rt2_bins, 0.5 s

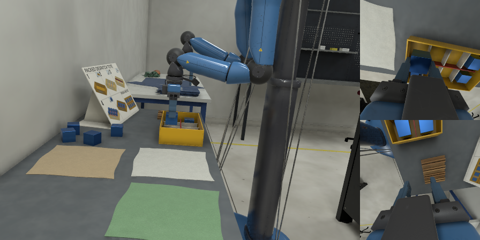R 306 -243 1002, 0 0 -100, 100 1 0, 53. L 356 127 920, 0 0 -100, 2 -100 0, 48. Base. Camera 347 1302 1193, -2 -97 -25, -100 0 7

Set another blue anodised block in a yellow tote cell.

0 128 128 128 128 128 128 112 128 128 124 128 128 128 153 128 128 128
